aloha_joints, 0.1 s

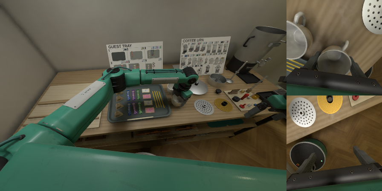R joints 72 98 -66 124 -85 94 -154, 379 -506 172, -1 0 -100, 0 -100 0, 110. L joints 79 -8 -90 71 79 -88 23, 541 -192 38, 0 0 -100, -84 -55 0, 80. Torso joints 497. Base. Camera 130 4 563, 63 6 -77, 9 -100 0
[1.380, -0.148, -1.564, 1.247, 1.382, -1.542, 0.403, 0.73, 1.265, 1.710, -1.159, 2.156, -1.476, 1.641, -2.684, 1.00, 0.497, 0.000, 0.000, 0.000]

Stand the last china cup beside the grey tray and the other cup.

[1.381, -0.148, -1.565, 1.247, 1.380, -1.542, 0.404, 0.64, 1.265, 1.710, -1.159, 2.156, -1.476, 1.641, -2.684, 1.00, 0.497, 0.000, 0.000, 0.000]
